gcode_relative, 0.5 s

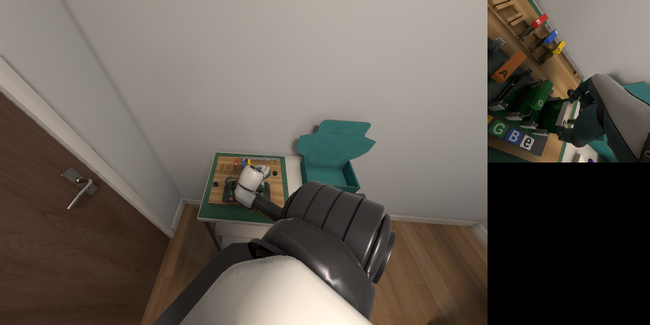R 270 -438 100, -26 -22 -94, 61 -79 2, 27, tips 13 18 124, 14 75 125, 6 45 63, -10 43 56, -22 42 51. Base. Head -47 49. Camera 40 -59 754, 44 -48 -76, -74 -68 0

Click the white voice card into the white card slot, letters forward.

G91 G1 X0.5 Y-0.5 Z-2.1 A0.0 B0.0 C0.0 S12.7
M100 (thumb) -2.5 -4.5 0.1
M100 (index) -1.1 3.5 0.8
